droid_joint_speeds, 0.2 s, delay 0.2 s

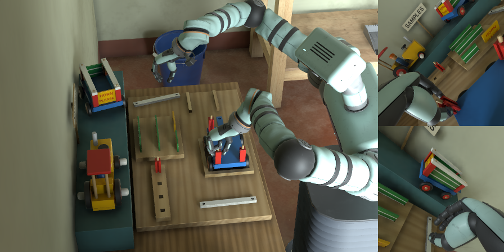R joints 118 74 -73 96 -138 104 -147, 648 -247 159, 0 0 -100, 96 -29 0, 14, tips 13 26 104, 18 53 105, 3 53 105. L joints 142 54 -95 120 110 -93 129, 511 37 108, 0 0 -100, -100 -6 0, 7, tips 13 -26 104, 13 -54 105, 6 -37 53. Torso joints 88. Base. Camera 678 1306 1339, -5 -75 -66, -100 7 0

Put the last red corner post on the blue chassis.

[0.00, 0.00, 0.00, 0.00, 0.00, 0.00, 0.00, 0.82, 0.000, 0.000, 0.000, 0.000, 0.000, 0.000, 0.000, 0.000, 0.000, 0.02, 0.01, 0.01, 0.00, 0.03, -0.01, -0.01, 0.82, 0.000, 0.006, 0.000, 0.000, -0.007, 0.000, 0.000, 0.001, 0.026, 0.000, 0.000, 0.000, 0.00]
